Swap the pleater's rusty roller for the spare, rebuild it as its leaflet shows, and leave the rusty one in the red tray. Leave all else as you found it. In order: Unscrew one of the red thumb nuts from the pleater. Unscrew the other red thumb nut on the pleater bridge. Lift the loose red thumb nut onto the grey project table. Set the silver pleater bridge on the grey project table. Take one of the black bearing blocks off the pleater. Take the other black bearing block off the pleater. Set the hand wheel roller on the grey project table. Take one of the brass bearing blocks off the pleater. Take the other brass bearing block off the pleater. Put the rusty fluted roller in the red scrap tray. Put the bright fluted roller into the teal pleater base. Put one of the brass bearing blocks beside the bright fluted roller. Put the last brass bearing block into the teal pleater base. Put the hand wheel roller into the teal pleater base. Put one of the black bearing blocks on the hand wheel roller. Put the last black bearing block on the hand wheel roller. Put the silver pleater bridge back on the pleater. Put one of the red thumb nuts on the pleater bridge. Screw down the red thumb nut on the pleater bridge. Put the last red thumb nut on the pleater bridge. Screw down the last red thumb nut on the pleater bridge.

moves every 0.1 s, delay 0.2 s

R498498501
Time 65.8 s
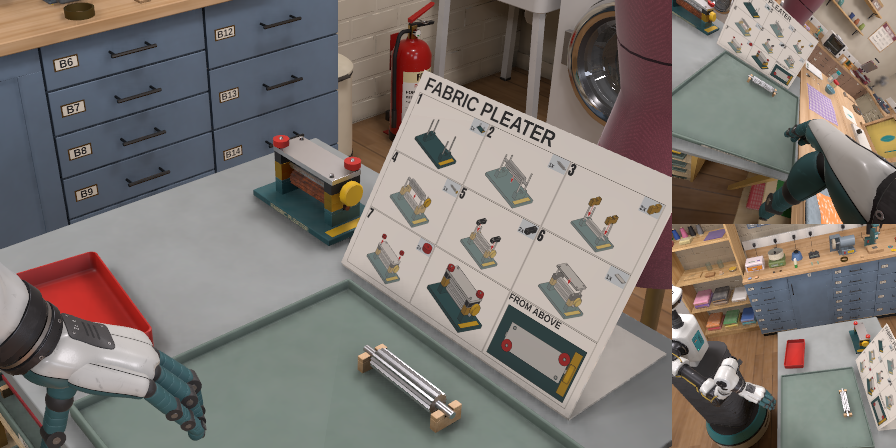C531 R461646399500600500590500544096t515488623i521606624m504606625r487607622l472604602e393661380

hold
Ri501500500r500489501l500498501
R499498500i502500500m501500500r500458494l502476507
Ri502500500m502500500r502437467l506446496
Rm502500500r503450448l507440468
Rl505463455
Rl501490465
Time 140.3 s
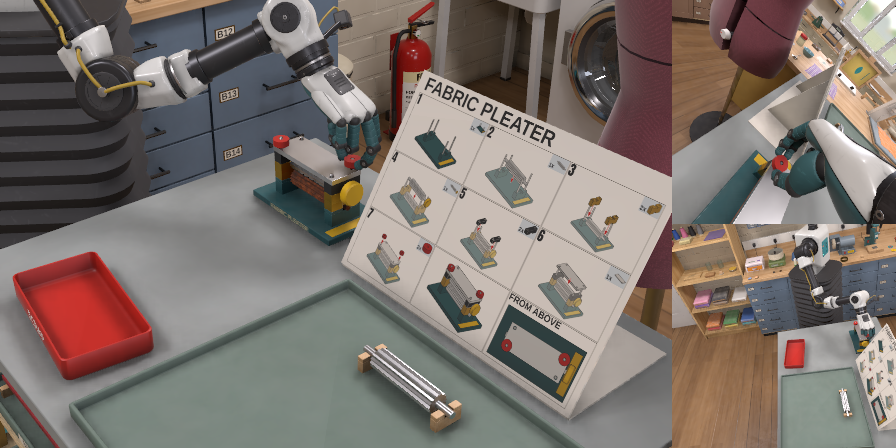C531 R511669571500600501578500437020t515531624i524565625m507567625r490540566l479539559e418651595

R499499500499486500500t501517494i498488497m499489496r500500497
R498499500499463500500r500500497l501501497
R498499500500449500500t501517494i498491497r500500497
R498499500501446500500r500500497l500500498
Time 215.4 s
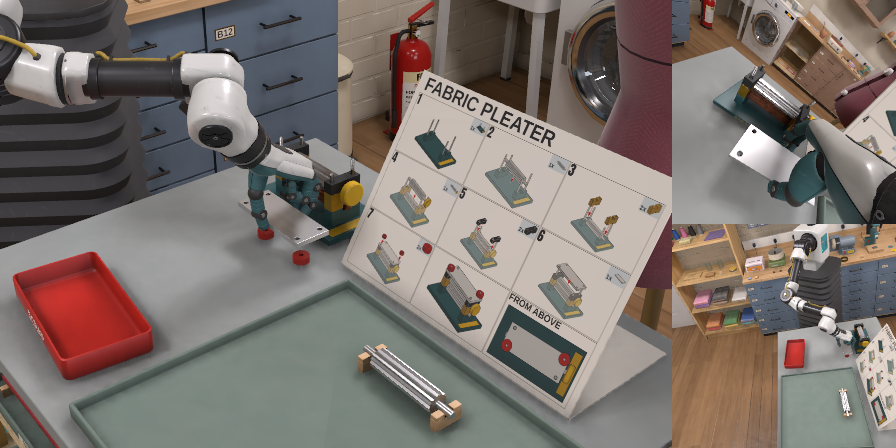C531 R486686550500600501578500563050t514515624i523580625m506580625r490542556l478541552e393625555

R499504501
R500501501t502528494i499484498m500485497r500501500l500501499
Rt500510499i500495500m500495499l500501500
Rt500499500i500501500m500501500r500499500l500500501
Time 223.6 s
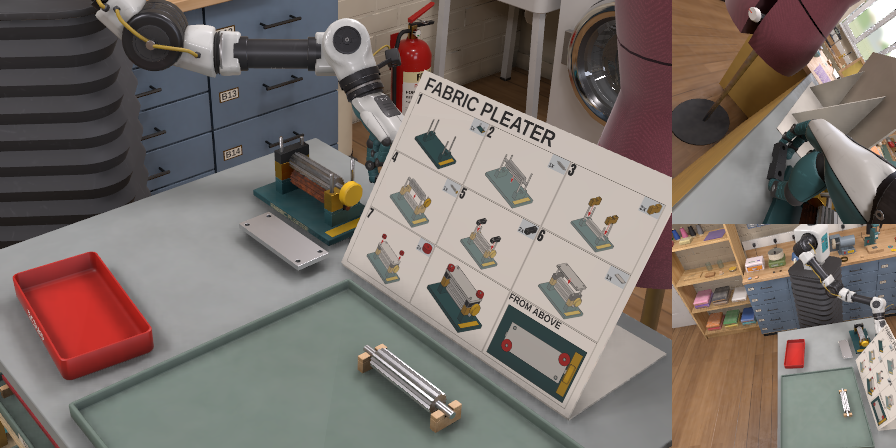C531 R526689582490598485576498435043t515517624i524582626m506567623r490542557l478542552e432638617

Rt501504499i499493499m500503500r500500501l500499501
R499499501t501503500i499496500m500501500r500500501l500500501
Rt500501500i500501500m500499500r500500499
R499498500499501500500t500499500i500503500m500499500r500500499l500501499
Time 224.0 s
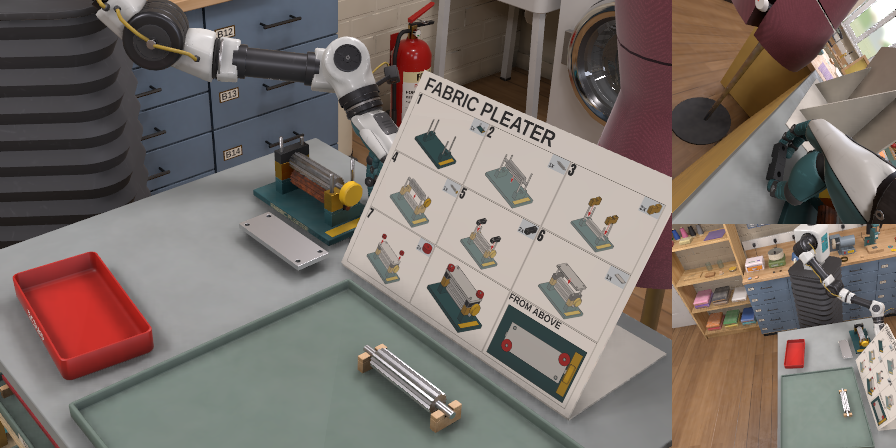C531 R526693582490598485576497435046t515515624i524581626m506570624r490543557l478541552e433637617

Rt500497500i500504500m500503500
Rt500492500i500509500m500514501r500499502l501500501
Rt500491500i500509500m500517501l501498503
Ri500503500r500498506l501497504
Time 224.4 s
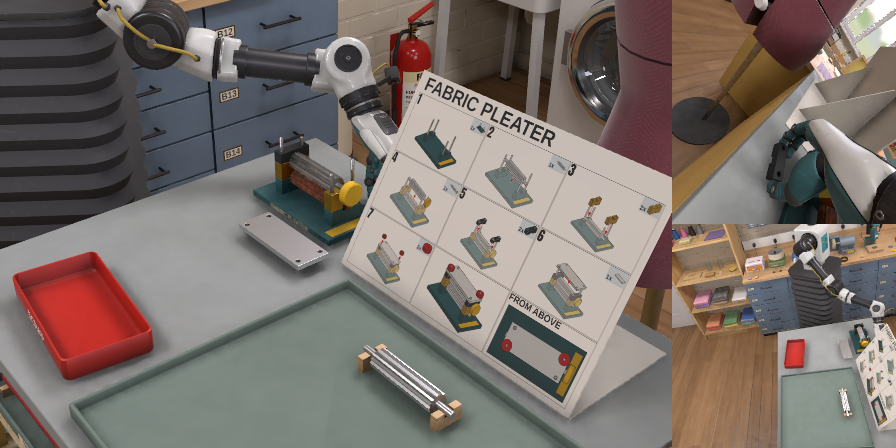C531 R526693582490598484575497434051t515513625i524586626m506572625r490543556l478542551e433637617

Ri500497500m500506500r500499504l500498505
R499493501m500503500l500500503
R498484501r500500502l500501503
R498471501r500500502l501500502
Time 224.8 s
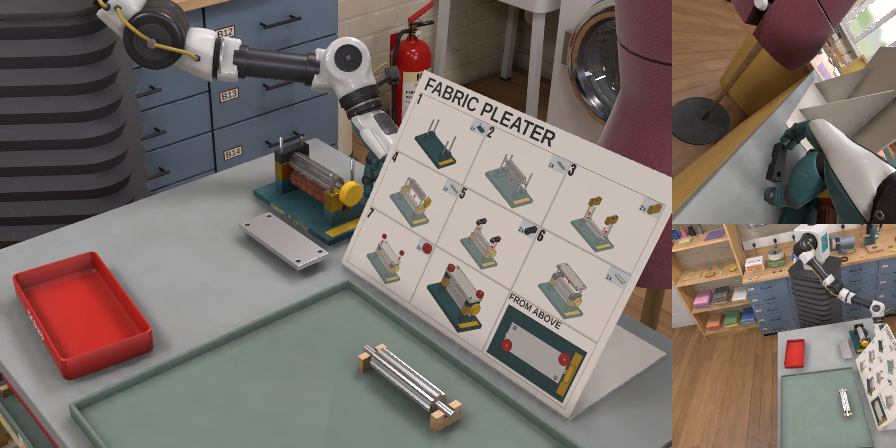C531 R526693582490598484575497434069t515505625i524591626m506587625r490541562l478539556e433637617

R499458501r500500502
R498451501500499500500r500500502
R496450502500497500500r500500502l500500501
R493459502500494500500i500501500m500501500
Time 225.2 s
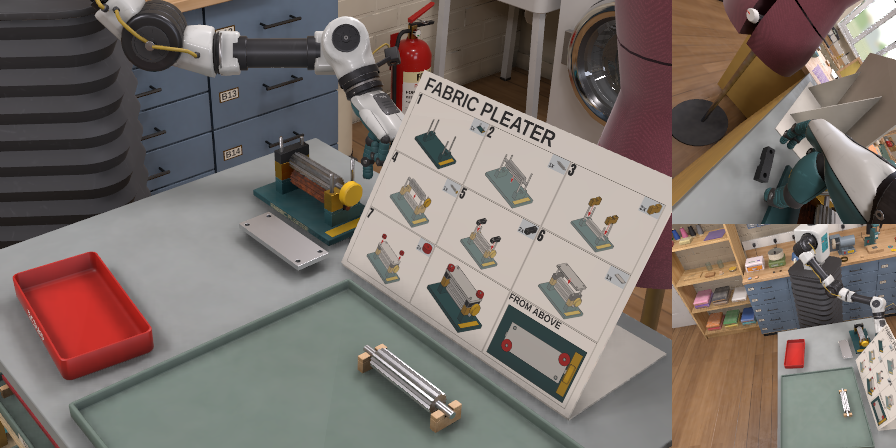C531 R526683582490598484575497434069t515505625i524589626m506588625r490541564l479539559e432638617

R490471503500492500500
R486483504500489501500
R482491505500485501500
R476496506500480500500
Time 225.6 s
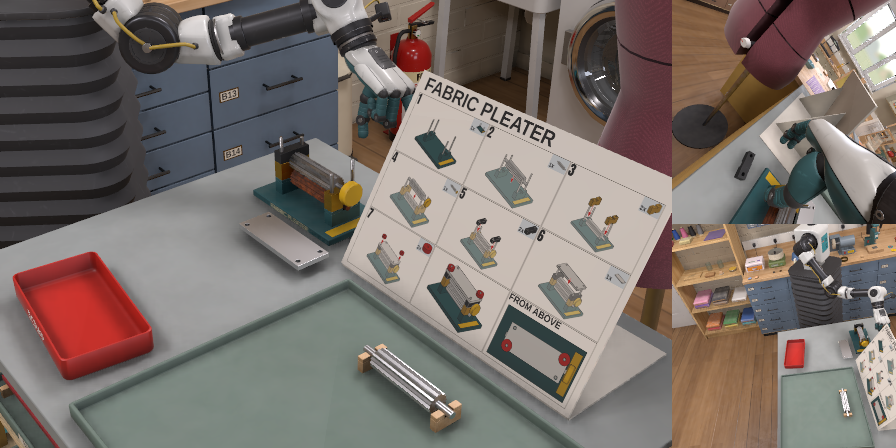C531 R523665583492598483581496442070t515505625i524589626m506589625r490541566l479539560e429640615

R467498507500473500500
R461499509500467500500
R458499510500463500500
R458498510500463500500
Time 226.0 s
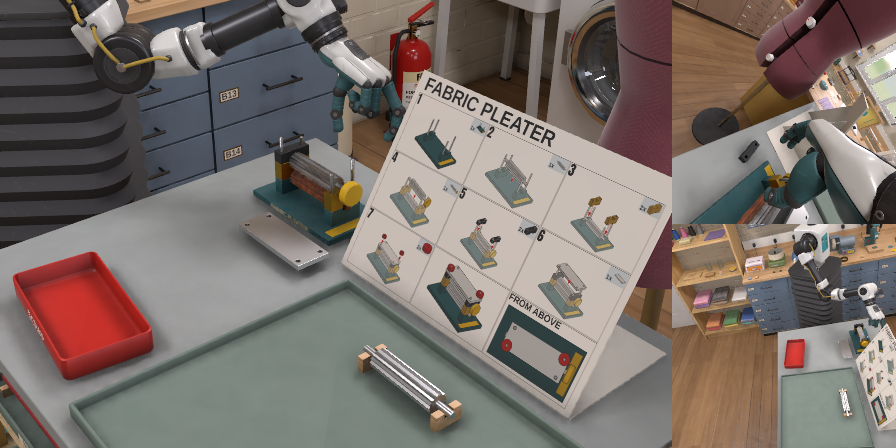C531 R514664585497598481594497467070t515505625i524590626m506589625r490541566l479539560e419647610

R462498509501467500500
R468499508501472501500
R473499507501477501500
R480501506501482500500
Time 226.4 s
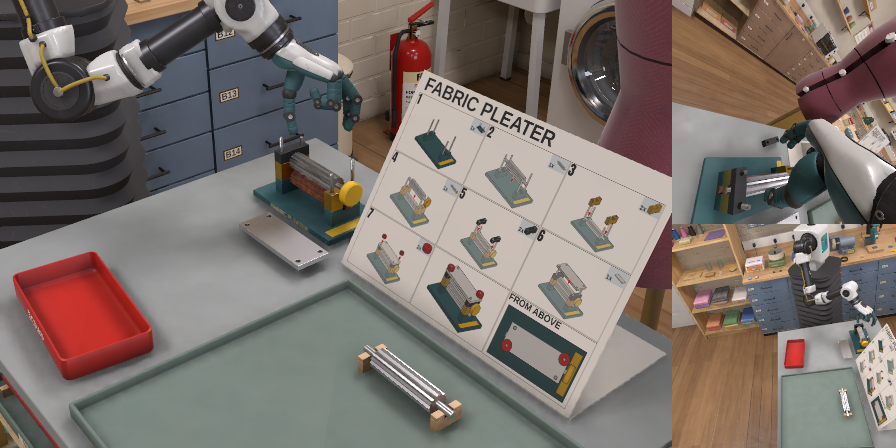C531 R497664588507598481598496519070t515505625i524590626m506589625r490541566l479539560e399651592

R486505505501487500500
R492513503501492501500
R497523501
R499527501
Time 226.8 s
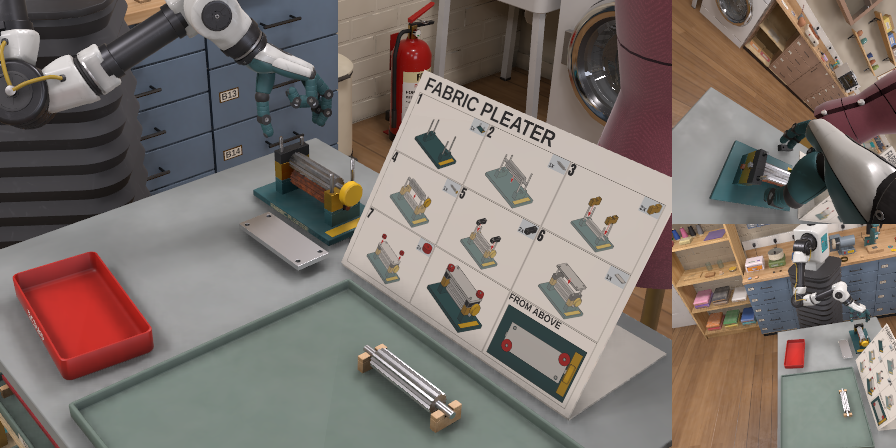C531 R487665591512598484588497547070t515505625i524590626m506589625r490541566l479539560e387646576

R500522501
R500512501
hold
R500500501
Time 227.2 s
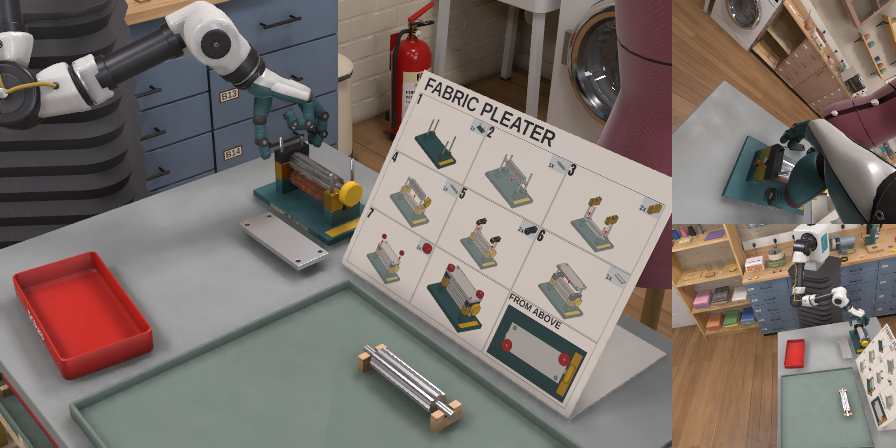C531 R487675591511598485588497548070t515505625i524590626m506589625r490541566l479539560e385648579

hold
hold
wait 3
R501498501
hold
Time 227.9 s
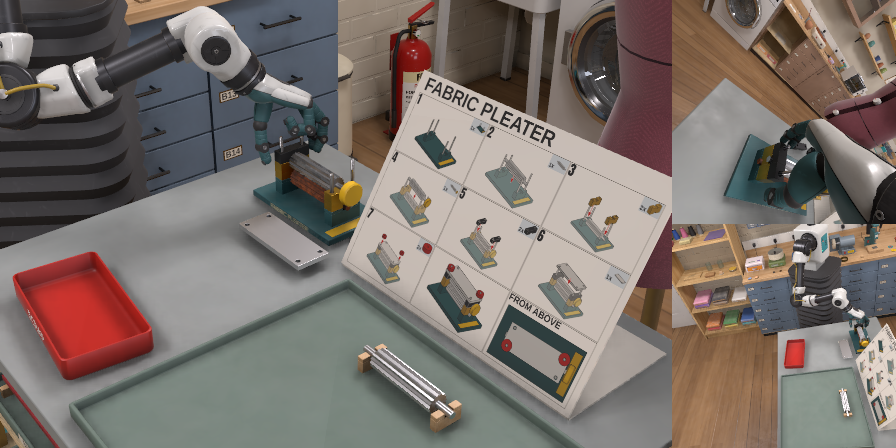C531 R487676591512598485588497548070t515505625i524590626m506589625r490541566l479539560e384648580

hold
R500499502
hold
Rt500504500i500497500m500495500
Rt500511500i500490500m500488500
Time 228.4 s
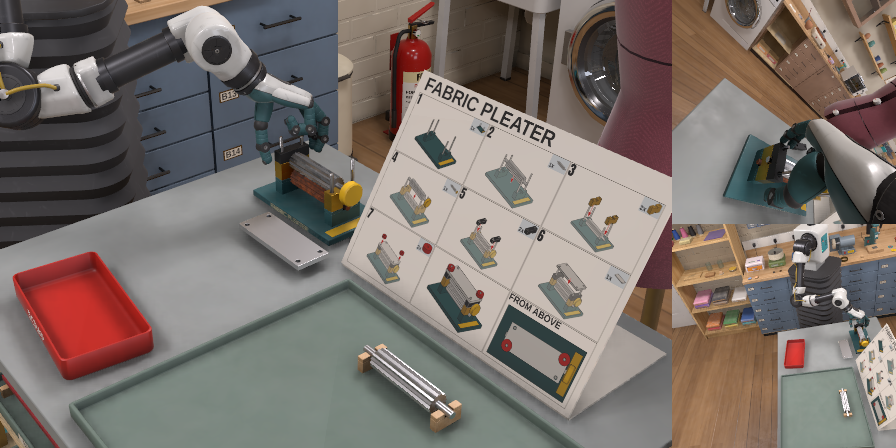C531 R487676591512598485588497548070t515505625i524590626m506589625r490541566l479539560e385648580

R501499501500500499500t500511500m500488500
Rt500508500i500491500m500495500
Rt500498500i500500499
Rt500510499i499495499m500495499r500500499l500500499
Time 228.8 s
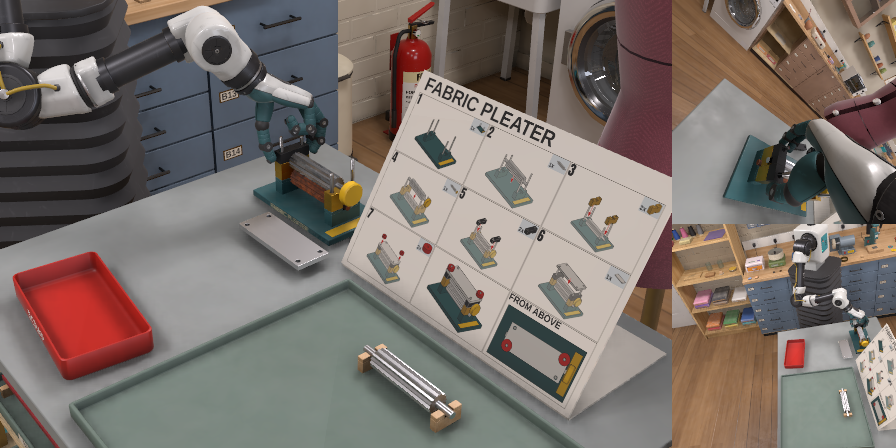C531 R487676591512598485588496548051t515513625i524582626m506578626r490541566l479539560e384649580

Rt502525495i498488498m500488496r500500497l500500497
Rt503535491i498482498m499484495l501500497
Rt503530492m499490496r500500497
R500498501t503528493i498480497m500494499r500500497l501501498
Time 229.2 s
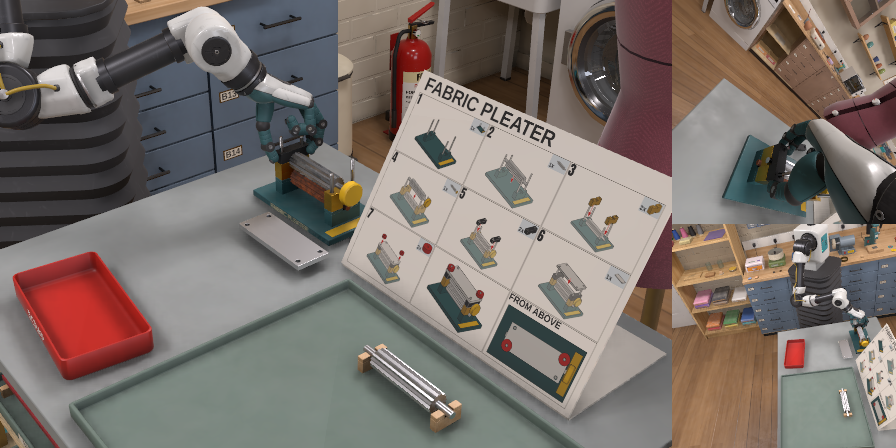C531 R487676591512598485588496548046t515516624i524581625m506573624r490541565l478539559e384649580

Rt502521496i499483498m500500502l501500498
Rt502514498i499486499m501503503r500500497l500500498
Rt502510499i499488499m500505502l500500498
Rt502509499i498489499r500501497l500500498
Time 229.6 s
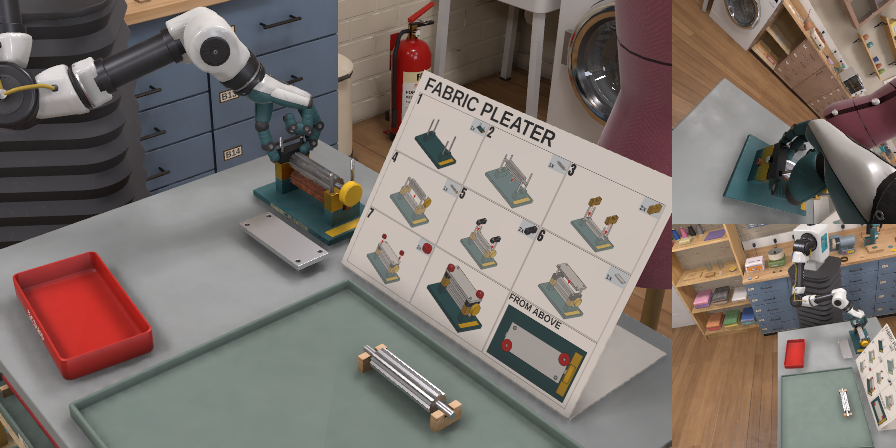C531 R487676591513598485588496548041t514518624i525583626m506566623r490541561l479540555e384648580

Rt502505499i498491499m500502500l500501498
R501497501t502504499i499492499m500502500
R500490501t501503500i499493500r499501500l500501500
R500481501t501506500i499492500r499500502l500500501
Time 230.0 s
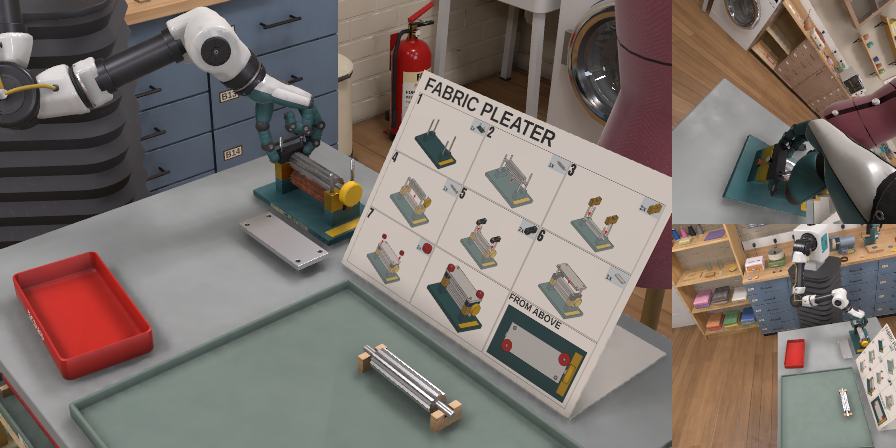C531 R487676591512598485588496548045t515516624i524582626m506570624r490541558l479540553e384648580

R500475501t501511499i499491499m500498500r500500501
R500472501t501517498i499488499m500495499r500501500
R500476501t501518497r500501498l500501499
R500483501t502516498i499489499l500501498
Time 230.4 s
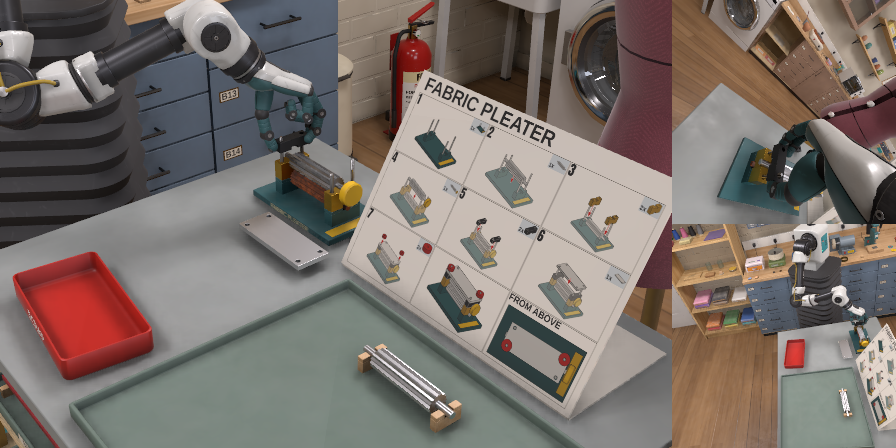C531 R487670591513598485588496548047t515514625i524581626m506571624r490541559l478541553e386647577

R500490502t502510499i499490499m500501500r500501498
Rt502507499i499491499m500503501
Rt502505499i499492499
Rt501504500i499493499m500503501r500499501l501499501
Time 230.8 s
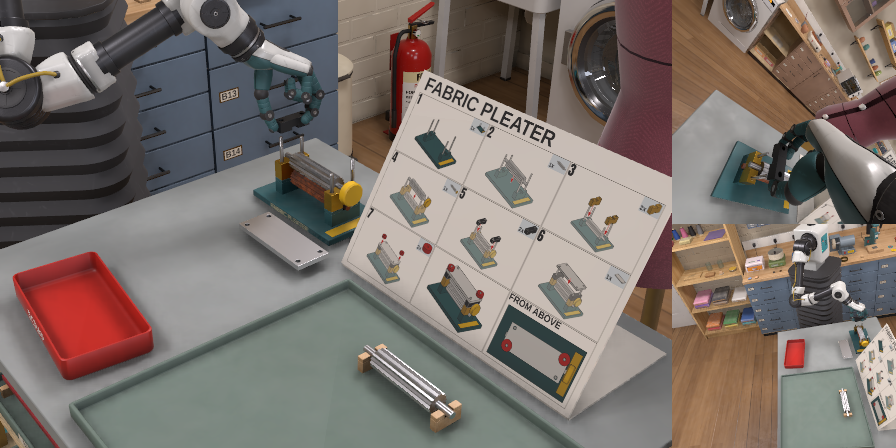C531 R487663591512598485588496548044t515516624i524582626m506568624r490543557l478542552e388644573

Rr500499502l501499502
Rt501508499i499493499r500499503
Rt501511498i499492499m500499499r500500501
Rt501512498m500498499r500501499l500501499
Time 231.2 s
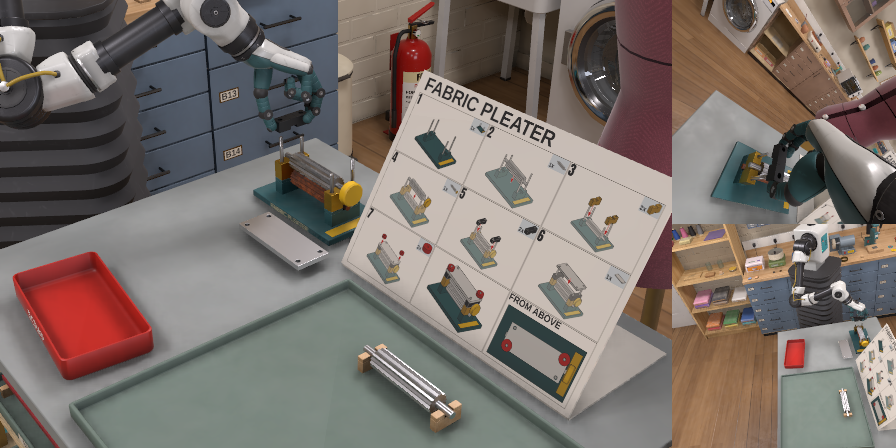C531 R487663591512598485588496548047t515514625i524581625m506571625r490542557l478541552e388644573

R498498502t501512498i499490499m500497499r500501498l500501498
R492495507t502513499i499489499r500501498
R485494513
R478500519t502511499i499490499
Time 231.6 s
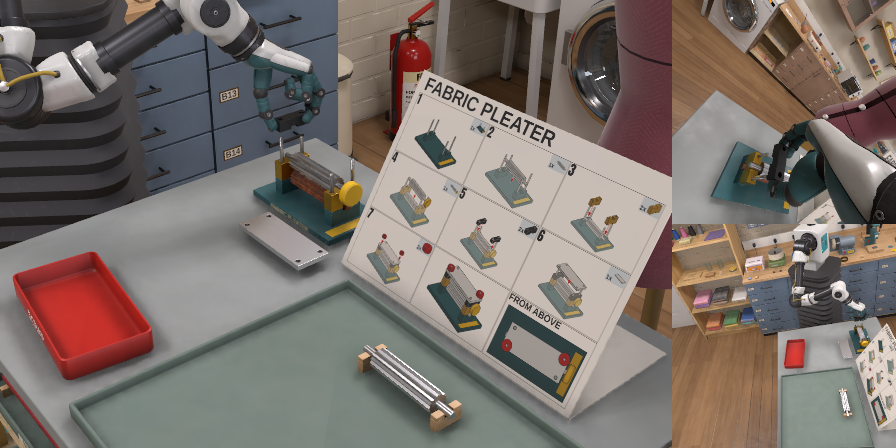C531 R487663591512598485588496548045t515516624i524581625m506569624r490543558l478541552e388644573

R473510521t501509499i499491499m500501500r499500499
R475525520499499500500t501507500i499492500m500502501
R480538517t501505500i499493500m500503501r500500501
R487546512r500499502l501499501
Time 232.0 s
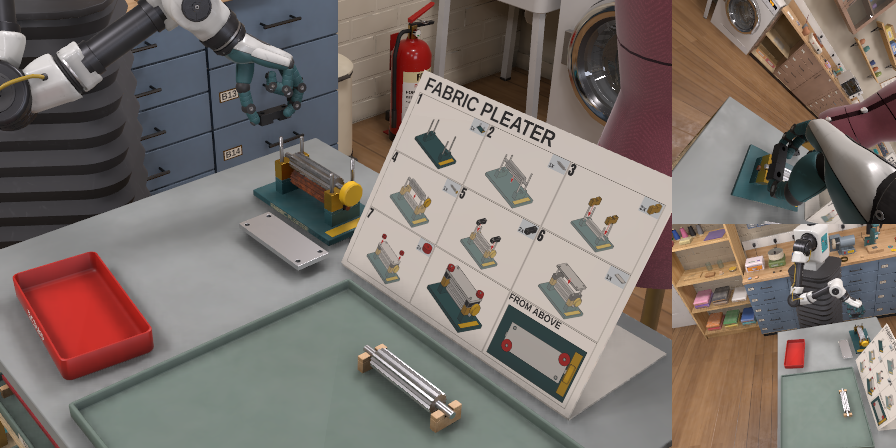C531 R478663597513598485588496548044t515516624i524582625m506568624r490543556l478542551e380647578

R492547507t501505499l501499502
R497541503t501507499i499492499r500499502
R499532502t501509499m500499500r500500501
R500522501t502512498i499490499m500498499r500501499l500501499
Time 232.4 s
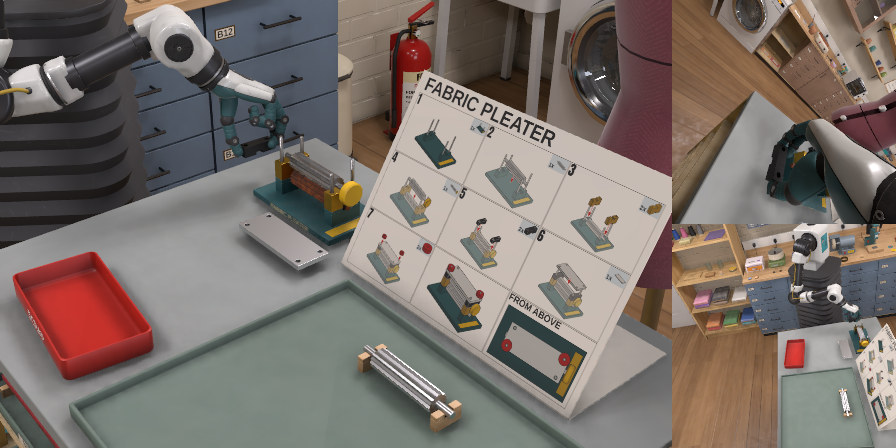C531 R472682602513598485587496549047t515515625i524581626m506571625r490542558l479541552e369654592

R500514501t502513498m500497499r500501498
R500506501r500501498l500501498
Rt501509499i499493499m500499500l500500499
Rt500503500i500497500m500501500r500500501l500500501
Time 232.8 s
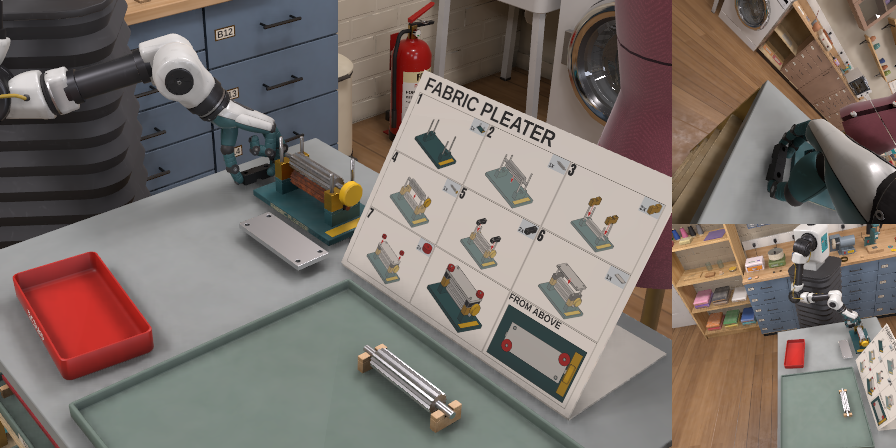C531 R471693602513598485587496549045t515516624i524581626m506569624r490543558l478541552e367655597

Rt500498500i500501500m500502500
R501499501t500496500i500503500m500504500
Rt500495500i500504500m500506500
Rt500490500i500510500m500516501r500500502l501498503
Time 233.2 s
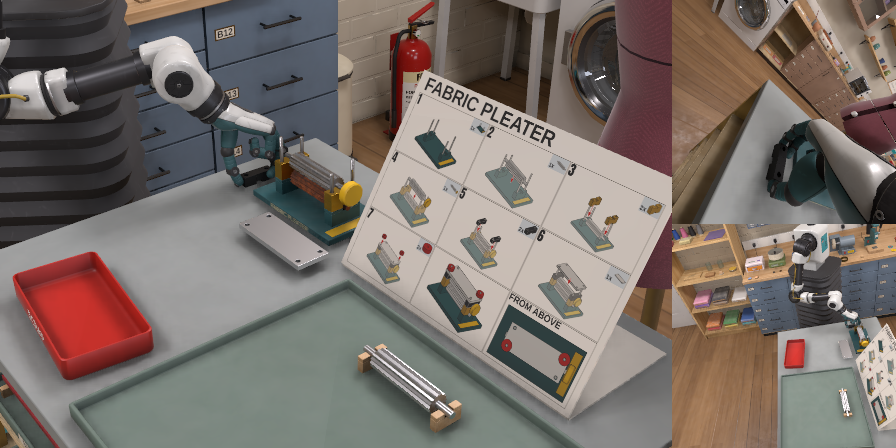C531 R471694602513598485587496549048t515514624i524583626m506570624r490543558l478542553e367655597

Rt500493500i500505500m500515501l500499503
Ri500501500r500497504l500500503
R500497501r500498504l500500503
R500487501r500500502l500500502
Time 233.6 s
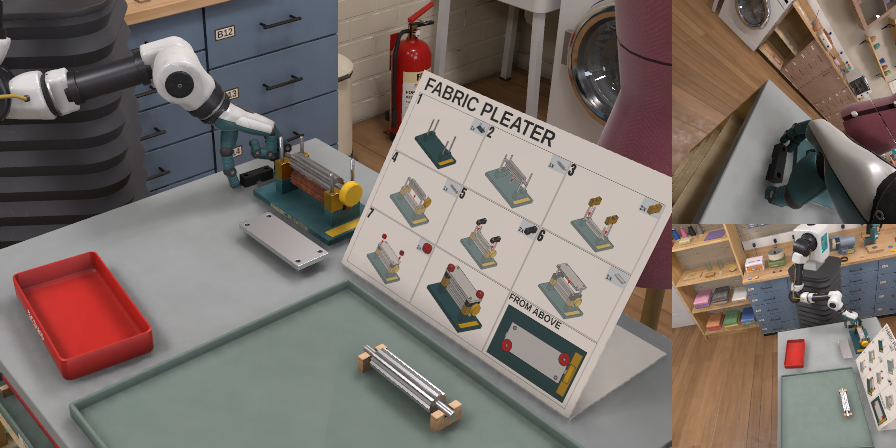C531 R472694602513598485587496549068t515506624i524590626m506586625r490542560l478540555e367655597

R500475501r500500502
R501460501r500500502l500500501
R503450499t500507500i500496499m500494500r500499503l501499502
R506449496501499501500t500511500i500490499m500490500
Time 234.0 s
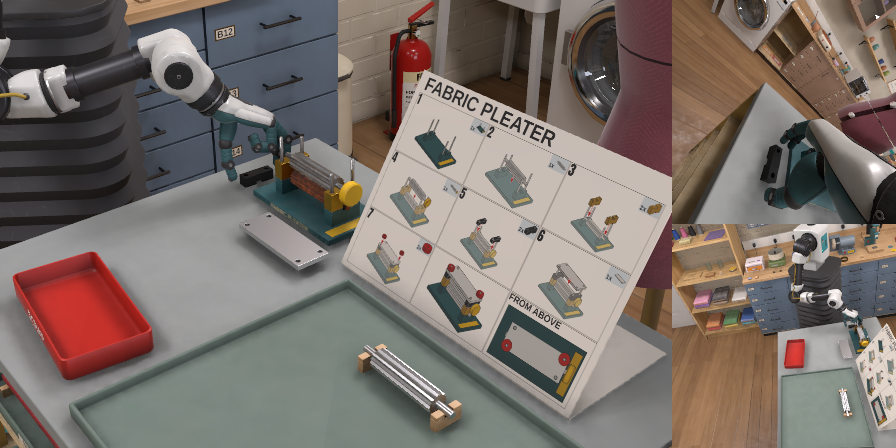C531 R471686602513598485587496549069t515505624i524589626m506588625r490541564l478540558e368654593

R510455493t500501500i500499500m500499500
R513468489501498502500t500509499i500496500m500496499r500500499l500500499
R517480486501497502500t500503500i500495500m500496500r499500500l500499500
R523489481501495502500t500504500i500495500m500495500r500500501
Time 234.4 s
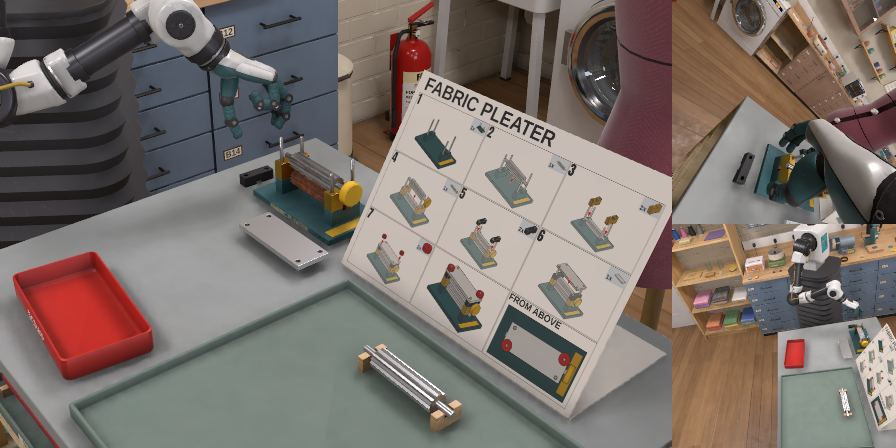C531 R474668600512598485587496549054t515512624i524582625m506581625r490540566l479539560e375650582

R529493475502494502500t500505500i500497500r500500501l501500500
R535494469502494502500t501520496i499492499m500492498r500501498l501501498
R537495466502494503500t500505500i500497500m500497500r500500499l500501500
R534496470502494502500t500494501i500501501m500502501l500500501
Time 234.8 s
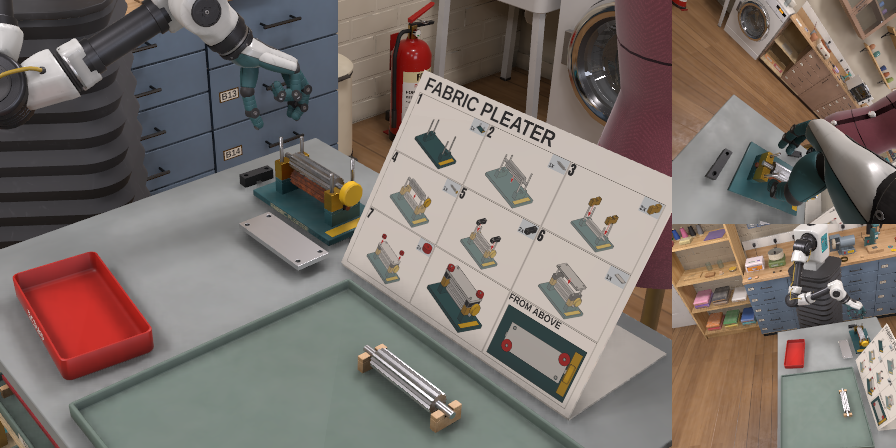C531 R483663592510599488583498555046t515517624i524578625m506577625r490540566l479539560e385640567

R527499476501495502500i500504501r500500501
R516510486501497501500i500502500
R506522495
R501532499
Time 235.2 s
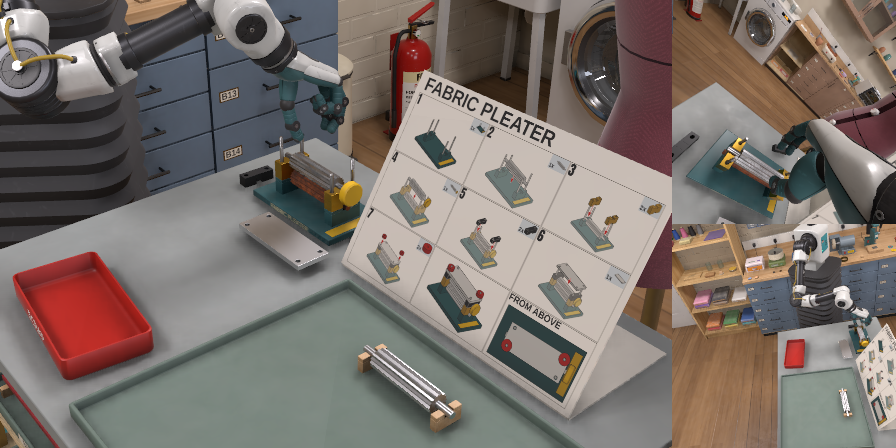C531 R497662579507599491579500562043t515519624i524577626m506577625r490540566l479539560e400634565

R499535501t500499500
R499528502
R499518501
R499508501499500500500
